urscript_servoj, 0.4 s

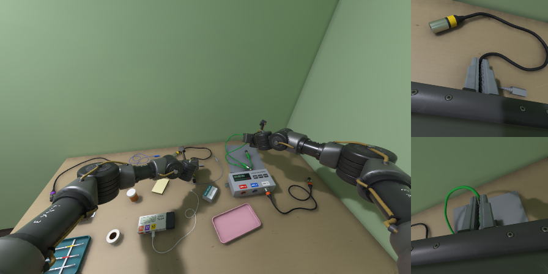R joints 73 34 -92 72 -21 -33 -69, 794 -279 117, 82 4 -58, -3 -99 -12, 5. L joints 65 10 -97 69 -23 -58 -62, 714 68 19, 79 4 -61, 5 -100 0, 5. Torso joints 779. Base. Camera 136 -4 666, 78 -4 -63, -5 -100 0
servoj([1.2774, 0.5965, -1.6018, 1.2516, -0.3635, -0.5728, -1.2105]) # right
rq_move(244) # right
servoj([1.1346, 0.1782, -1.6930, 1.2042, -0.3931, -1.0089, -1.0874]) # left
rq_move(244) # left
set_torso([0.779])
set_base([0.000, 0.000, 0.0000])

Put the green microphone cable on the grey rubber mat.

servoj([1.2377, 0.5093, -1.5683, 1.0755, -0.3653, -0.6763, -1.1275]) # right
rq_move(255) # right
servoj([1.1347, 0.1784, -1.6932, 1.2055, -0.3932, -1.0102, -1.0872]) # left
rq_move(255) # left
set_base([0.000, 0.000, 0.0001])
